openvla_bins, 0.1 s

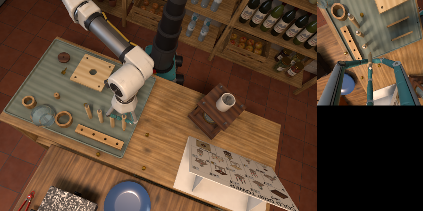R -135 47 901, -15 38 91, 95 -21 24, 15, tips 0 -13 199, 12 7 200, -12 7 199. Base. Camera 1037, 15 -38 -91

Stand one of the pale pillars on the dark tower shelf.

140 127 126 128 129 130 0 128 128 128 128 128 128 128 128 128 128 128 128
